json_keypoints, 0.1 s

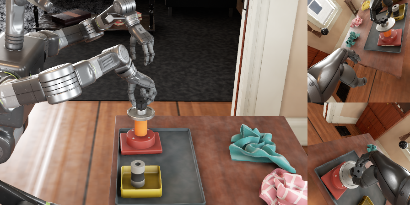R 498 -45 189, -1 0 -100, 85 52 -1, 34, tips 14 22 124, 24 70 125, 6 71 124, -10 40 60, -21 39 54. L 478 234 240, 0 0 -100, -77 64 0, 56, tips 15 -11 125, 23 -82 126, 6 -82 125, -10 -40 66, -22 -39 59. Base. Camera 591 -1507 945, -3 89 -46, 100 4 2
{"right": {"points": [498.6, -45.3, 309.1, 474.8, -59.2, 189.3, 520.6, -30.9, 189.0], "thumb": [14.2, 22.1, 124.2], "index": [24.2, 70.4, 124.9], "middle": [6.3, 71.4, 124.5], "ring": [-9.8, 40.1, 59.6], "little": [-21.2, 39.3, 54.1]}, "left": {"points": [477.1, 234.0, 359.9, 448.3, 258.7, 239.8, 507.0, 209.9, 239.9], "thumb": [15.4, -10.9, 124.6], "index": [23.3, -82.1, 125.6], "middle": [6.4, -82.3, 125.4], "ring": [-9.9, -39.9, 66.2], "little": [-21.6, -39.2, 59.3]}, "base": [0.0, 0.0, 0.000]}

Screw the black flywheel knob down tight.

{"right": {"points": [499.0, -44.5, 308.9, 479.6, -46.0, 188.9, 518.5, -43.0, 188.9], "thumb": [15.9, 38.4, 120.5], "index": [22.4, 63.7, 122.9], "middle": [6.0, 64.2, 122.5], "ring": [-9.9, 40.6, 57.8], "little": [-21.1, 39.8, 52.4]}, "left": {"points": [477.2, 234.0, 360.0, 448.3, 258.7, 239.9, 507.2, 209.6, 240.1], "thumb": [15.4, -11.0, 124.6], "index": [23.4, -82.1, 125.7], "middle": [6.3, -82.9, 125.3], "ring": [-9.9, -39.8, 66.2], "little": [-20.8, -38.8, 59.4]}}
